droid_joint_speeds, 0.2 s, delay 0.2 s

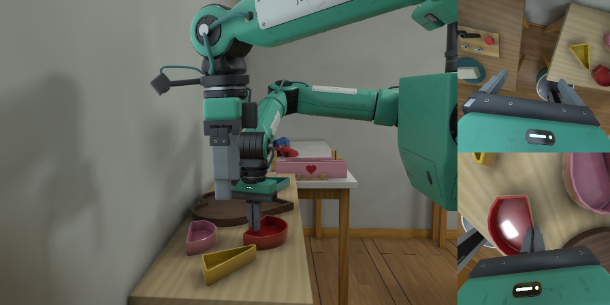R joints 98 13 -109 95 -84 73 9, 548 25 31, 1 0 -100, 94 -33 1, 4. L joints -29 129 27 97 123 -79 22, 558 435 247, 0 0 -100, 0 -100 0, 110. Torso joints 580. Base. Camera 486 992 376, 12 -98 -15, -99 -12 -3

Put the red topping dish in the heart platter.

[0.17, 0.05, 0.14, 0.02, 0.18, 0.18, 0.03, 1.00, 0.00, 0.00, 0.00, 0.00, 0.00, 0.00, 0.00, 0.00, 0.000, 0.000, 0.000, 0.00]
